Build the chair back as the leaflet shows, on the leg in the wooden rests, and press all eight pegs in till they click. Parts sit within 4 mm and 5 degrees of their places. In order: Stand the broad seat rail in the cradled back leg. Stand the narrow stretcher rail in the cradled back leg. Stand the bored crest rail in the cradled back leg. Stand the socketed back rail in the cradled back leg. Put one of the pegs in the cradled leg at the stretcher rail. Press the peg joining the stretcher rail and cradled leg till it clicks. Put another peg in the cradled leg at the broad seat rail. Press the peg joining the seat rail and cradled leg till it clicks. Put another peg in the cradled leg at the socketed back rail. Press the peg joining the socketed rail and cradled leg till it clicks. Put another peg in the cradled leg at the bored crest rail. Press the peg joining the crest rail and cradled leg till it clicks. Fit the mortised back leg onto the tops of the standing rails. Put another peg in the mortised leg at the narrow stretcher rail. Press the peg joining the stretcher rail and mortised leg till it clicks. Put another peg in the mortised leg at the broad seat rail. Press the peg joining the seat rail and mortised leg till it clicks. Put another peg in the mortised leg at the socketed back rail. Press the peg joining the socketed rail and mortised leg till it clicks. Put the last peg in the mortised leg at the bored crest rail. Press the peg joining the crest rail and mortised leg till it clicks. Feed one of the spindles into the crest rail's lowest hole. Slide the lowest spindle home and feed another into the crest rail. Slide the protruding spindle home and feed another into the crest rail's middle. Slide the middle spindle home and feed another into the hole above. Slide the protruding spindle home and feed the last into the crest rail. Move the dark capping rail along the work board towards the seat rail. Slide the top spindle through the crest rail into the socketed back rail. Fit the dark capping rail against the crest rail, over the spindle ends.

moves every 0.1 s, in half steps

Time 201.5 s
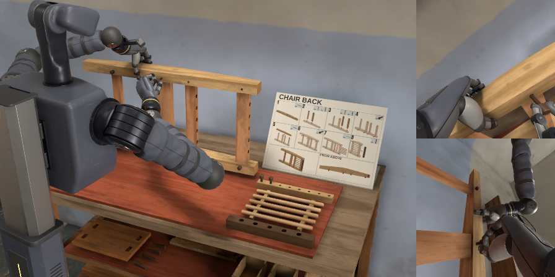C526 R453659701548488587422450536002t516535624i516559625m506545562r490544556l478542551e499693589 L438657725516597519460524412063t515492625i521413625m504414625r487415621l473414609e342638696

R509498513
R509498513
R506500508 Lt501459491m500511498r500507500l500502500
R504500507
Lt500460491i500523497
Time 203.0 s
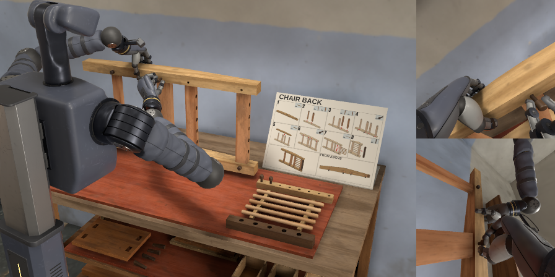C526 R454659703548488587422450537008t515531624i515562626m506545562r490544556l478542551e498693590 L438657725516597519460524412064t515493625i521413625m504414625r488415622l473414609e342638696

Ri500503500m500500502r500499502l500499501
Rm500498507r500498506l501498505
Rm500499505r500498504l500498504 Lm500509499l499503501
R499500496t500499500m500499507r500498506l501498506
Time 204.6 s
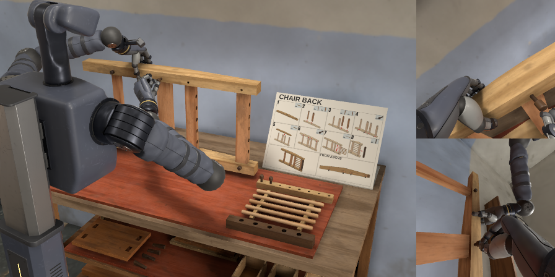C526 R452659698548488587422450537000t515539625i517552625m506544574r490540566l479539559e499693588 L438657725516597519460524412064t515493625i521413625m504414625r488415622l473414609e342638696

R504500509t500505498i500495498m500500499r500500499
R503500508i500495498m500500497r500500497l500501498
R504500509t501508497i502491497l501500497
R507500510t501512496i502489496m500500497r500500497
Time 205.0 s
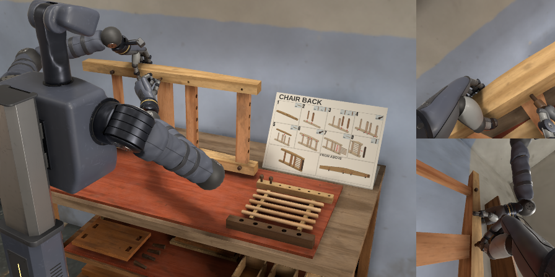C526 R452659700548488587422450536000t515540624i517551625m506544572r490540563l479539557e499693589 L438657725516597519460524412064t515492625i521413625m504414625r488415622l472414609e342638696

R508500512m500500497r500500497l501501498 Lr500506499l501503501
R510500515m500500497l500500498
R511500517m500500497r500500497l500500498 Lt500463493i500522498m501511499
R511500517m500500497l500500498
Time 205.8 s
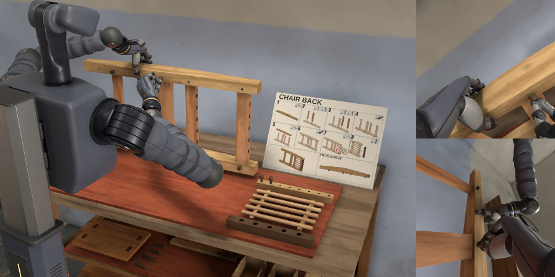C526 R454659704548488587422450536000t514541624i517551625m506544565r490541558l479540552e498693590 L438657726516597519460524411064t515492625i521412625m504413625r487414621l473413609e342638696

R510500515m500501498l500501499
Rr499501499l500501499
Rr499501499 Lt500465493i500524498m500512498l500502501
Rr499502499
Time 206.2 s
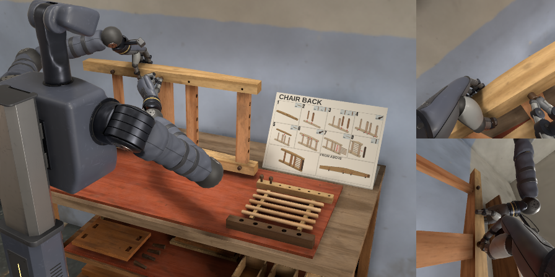C526 R454659704548488587421450536000t514541624i517551625m506545563r490542556l478542551e498693591 L438657726516597519460524411064t515491625i521412625m504413625r487414621l473412609e342638696

hold
R507500507t503515494i503486494m500500501r500501500 Lt500474497i500518499m500509499r500505500l500502500
R499500491t505527487i505474486r500499502l501500501 Lt500491500i500506500m500503500r500502500l500501500
R492504469498502501500t505533483i505468481m500500502l500500501 Lt500501500i500499500m500499500r500499500l500499500
R501514451493504507500t503523489i499478487m500499503r500498502e519504471 Lt500501500i500497500m500497500r500497500l501500500
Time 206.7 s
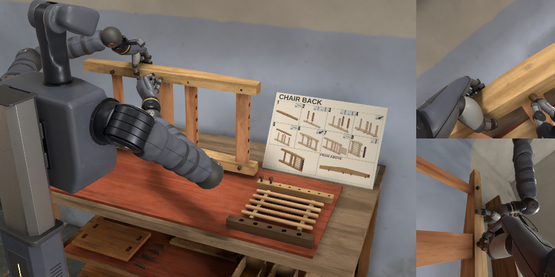C526 R453660701549488587422450537000t512543623i519549625m506545564r490542557l478542552e498693589 L438657725516597519460524412066t515494625i521412625m504413625r487414621l473412609e342638696

R523522441486508514500t504500498i499498497m500500506r500497504l501498505 Lt500501500i500495500m500496500r500496500l500497499
R549532448482510519500t506478504i497526504r500499505l501497505 Lt500503500i500496500m500495500r500495500l500495498
R566538459478512524500t505476505i496529506m500499507r500499504l501498506 L500496500t500514499i500489500m500489500r500489500l499488495
R573542466476514525500m500499505r500500503 L500478500t500513499i500492500m500490500l499491496
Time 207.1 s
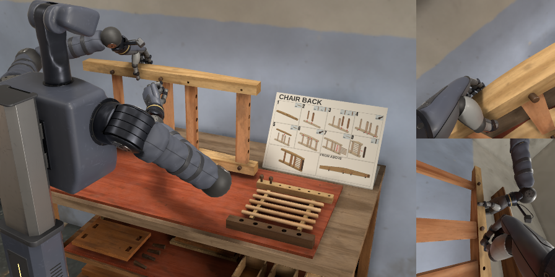C526 R463667690555507583433445549000t510539622i517554622m506544570r490540562l479539557e504694579 L438657725516597519460524412078t515498625i521404626m504406625r487407621l473406607e341638696

R574542467476514525500t505487503r500500502l500500503e533486452 L506460498t500508500m500494500l500495498
R575542465476514525500m500500502r500500502e536480452 L536464486i500501500l500498500
R578540465476514525500r500500502 L569478471500500500500i500501500
R578542465476514525500r500500502 L588490463t500499500
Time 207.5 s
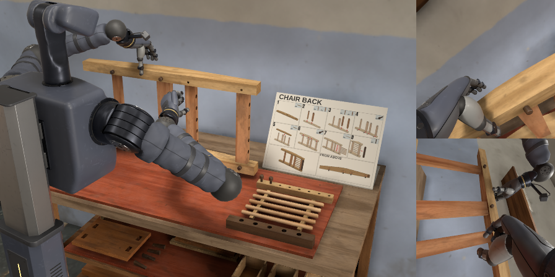C526 R479677682559533574449444565015t515526624i515567625m507544574r490540565l478539560e511690568 L445650722517597519460524412091t515507625i521400626m504400625r487401621l473401605e350634697

R579542467476514525500 L589498465e588484499
R576542466476514525500 L574504470t500495501i500502500m500502500
R574540467476514525500e531462456 L555506478t499500500i500499500m501500500
R574540467476514525500 L530518487t499500500i500500499m500501500
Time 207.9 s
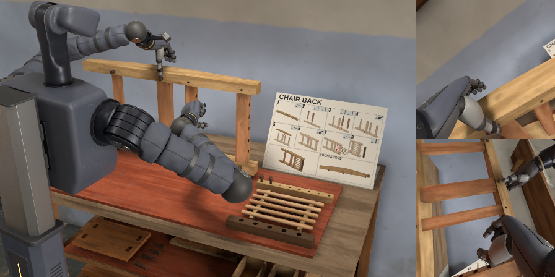C526 R496688674557556560468449579015t515526625i515567625m507544574r490540566l478539560e518684557 L462650716516597519460524412087t515504625i521402626m504401625r487401621l473402606e367632696

R577542468476512525500 L511528495t500502499i500499500
R577544468476512525500 L502530499i500501500
R577542468475514524500 L500526500t500497500i500505500m500504500r500505500l500504502
R577542468475514524500 L499516498t500488500i500512500m500512500r500513500l500511504
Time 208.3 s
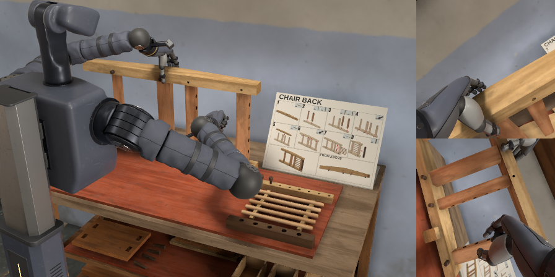C526 R513698666549576542485460590015t515526625i515567625m507544574r490540566l478539560e523676549 L464657715516597519460524412088t515505624i521402626m504402625r487402621l473402606e367635696

R579542467476514525500 Lt500487500i500511500m500512500l500511503
R579542467476514525500 L500500500t500489500i500511500m500512500r500511500l500509502
R577544468476512525500 Lt500499500i500501500m501500500r501500500l500502501
R577544468476512525500 Lt501481500i500506500m500502499r501502500l500503501
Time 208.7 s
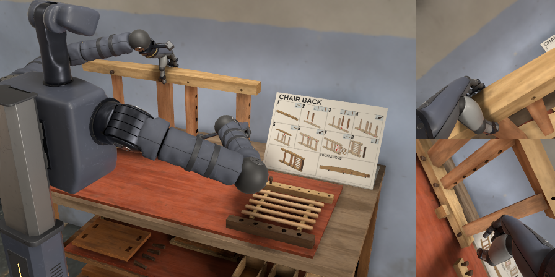C526 R530708658536590523501475597015t515526625i515567625m507544574r490540566l478539560e526669544 L464657715516597519460525412072t515500624i521413625m504413626r487413621l473411609e367636697

R580544469476514525500 Lt502463497i500514500m500505499r501503500
R581546470476514525500 Lt503451491i499523498m500511498r500506500l500502501
R577550475478512524500e506488520 Ll500504501
R564558496483510518500e502502535 Lt503452490i499524497m500513498
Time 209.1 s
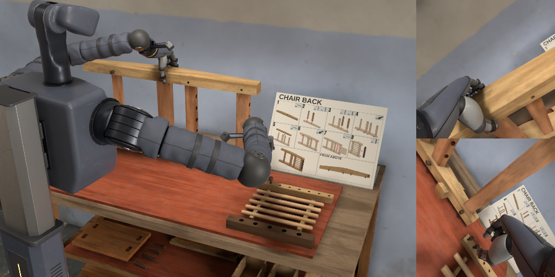C526 R547719651519598503514494599015t515526625i515567625m507544574r490540566l478539560e527665546 L464657715516597519459524412069t515496624i521412625m504412625r487411621l472410609e367636697

R549562516491506511500 Lr500507500l500504501
R527550523494502506500 Ll501504501
R513532520498502501500 Ll501505501
R505516511
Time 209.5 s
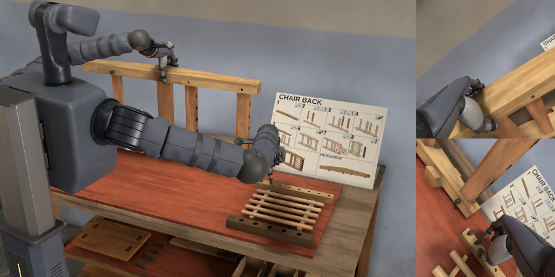C526 R554730654513599497517500599015t515526625i515567625m507544574r490540566l478539560e526668555 L464657715516597519459524412069t515496625i520413625m504412625r487412622l473410609e367636696

hold
R500500500
hold
hold
R500510500
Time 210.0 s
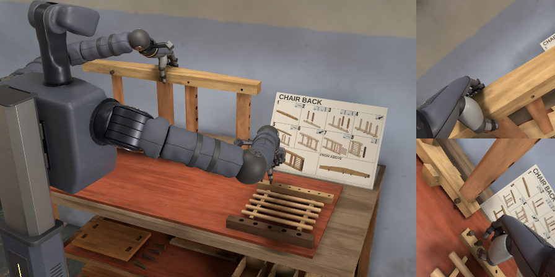C526 R554731655514599498517500599015t515526625i515567625m507544574r490540566l478539560e526669556 L464657715516597519459524412069t515496625i520413625m504413625r487412622l473411609e367636697

R502520499
R500520500
R499516503
hold
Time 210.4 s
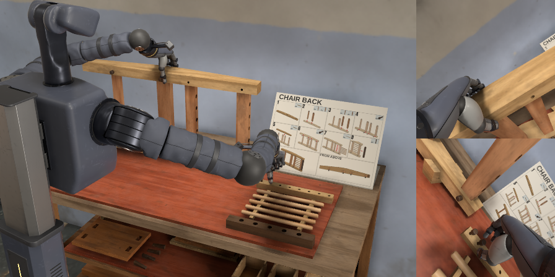C526 R554735655514599498517500599015t515526625i515567625m507544574r490540566l478539560e525671557 L464657715516597519459524412069t515496625i520413625m504413625r487412622l473411609e367636696

R500504500
Lt501452490
Rt500506500i500496500
hold
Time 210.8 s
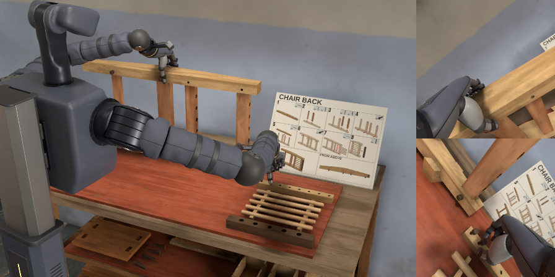C526 R554735655514599498517500599012t515528625i515566625m507544574r490540566l478539560e525671557 L464657715516597519459524412069t515496625i520413625m504413625r487412622l473411609e367636697

hold
Rt500505500i500496500
Rt500505500i500496500
Ri500496500
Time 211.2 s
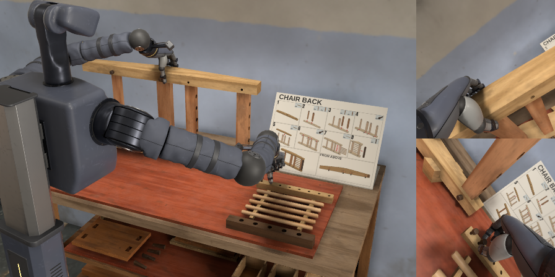C526 R554735655514599498517500599004t515534625i515562625m507544574r490540566l478539560e525671557 L464657715516597519459524412069t515496625i520413625m504413625r487412622l473411609e368636697

hold
Rt500504499i500496499m500500499
Rt500508497i501492497m500500497r500501498l501501498
Rt501512496i502489496r500500497
Rm500500497l501500497
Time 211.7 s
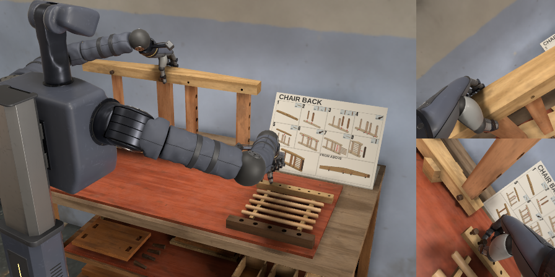C526 R554735655514599498517500599002t515535624i516560625m507544572r490541564l479540558e525671557 L464657715516597519459524412069t515496625i520413625m504413625r487412622l473411609e368636697

Rt501512496m500500497r500500497l501500497
Rm500500497r500500497
Rm500500497l500500498
Rm500500497r500500497l500500498
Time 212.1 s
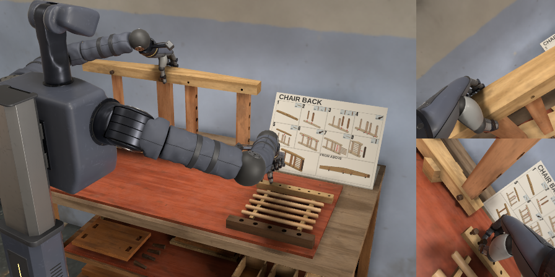C526 R554735655514599498517500599001t515536624i516560625m507544569r490540561l479540555e525671557 L464657715516597519459524412069t515496625i520413625m504413625r487412622l473411609e368636697

R500488500
R500470500t502511497m500500497r500501497l500501498
R499454496
R497448492m500500497r500501498l500501498
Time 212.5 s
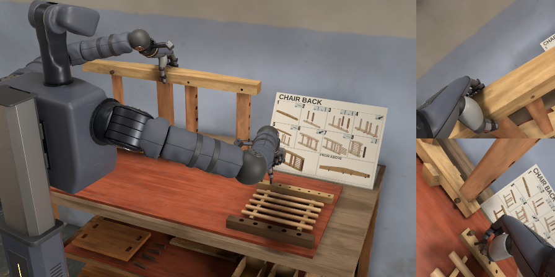C526 R554729655514599498517500599002t515536624i516560625m507544566r490541558l479540553e526669555 L464657715516597519459524412069t515496625i520413625m504413625r487412622l473411609e368636697

R488450474
R474456450
R460454443507500496500m500501499r500501499l500501499
R444448458516498492500
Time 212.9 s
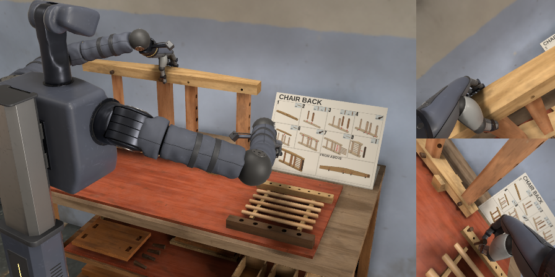C526 R549719646516599500517497598002t515536624i516560625m507544564r490541557l478541552e527663543 L464657715516597519459524412069t515496625i520413625m504413625r487412622l473411609e368636697

R434448484524498489500
R432452507529498486500r499501499 Lt500453490i501524498m501512499
R432456521532498486500
R433456523533498485500
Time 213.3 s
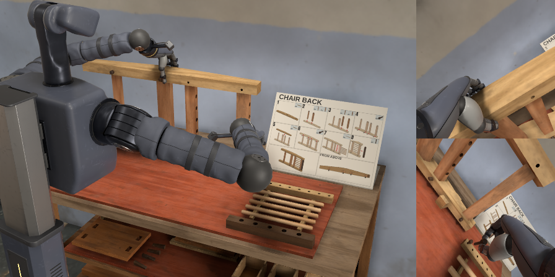C526 R535708647526594521514475596002t515536624i516560625m507545563r490542556l478542551e526662533 L464657715516597519459524412068t515496625i521413625m504413625r487412622l473411609e368636697

R435456522532498483500
R435456522532498483500e489528498
R434456524532498483500e489534505
R436456523532498483500
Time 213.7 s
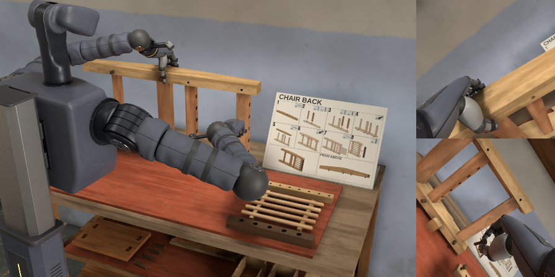C526 R521697652537582543508451587002t515536624i516560625m507545563r490542556l478542551e524668533 L464657715516597519460524412068t515496625i522413626m504413625r487412622l473410609e368636697

R436458523532498483500
R436458523534498482500
R436458523534498482500
R436458523532498483500
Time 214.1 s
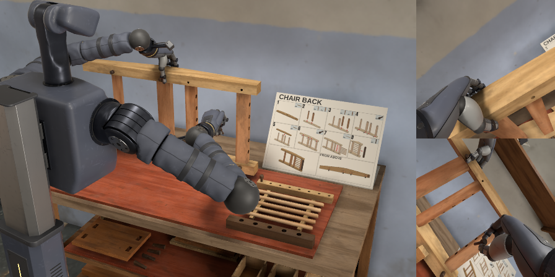C526 R507687658545564563499430572002t515536624i516560625m507545563r490542556l478542551e518681537 L464657715516597519460524412068t515496625i522413626m504413625r487412622l473410609e368636697

R436458523532498483500e463562534
R437458525534500482500e459560537
R437458525534500482500
R437458525532498483500
